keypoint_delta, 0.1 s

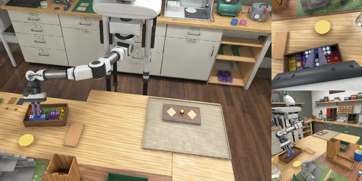R -540 1045 899, 5 83 -56, -100 1 -7, 13. Base. Camera 1137, 2 68 73, 100 -3 0

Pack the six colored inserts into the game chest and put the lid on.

R500516500487500499513500501 B500500500
